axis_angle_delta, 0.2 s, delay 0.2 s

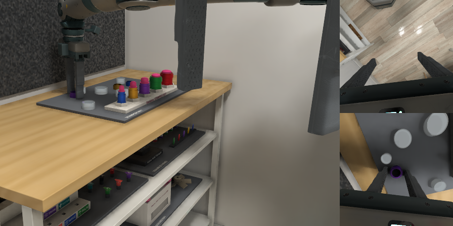R 447 -812 24, 0 0 -100, 0 100 0, 53. L 716 115 266, 0 0 -100, 0 100 0, 128. Base. Camera 951 310 341, -60 -74 -30, -79 62 3

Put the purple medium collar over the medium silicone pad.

right position: 0.0 -0.1 0.0; rotation: 0.79 0.62 0.03 0.2; gripper: 2.7
left rotation: -0.69 -0.72 0.09 0.1
base: 0.0 0.0 0.0
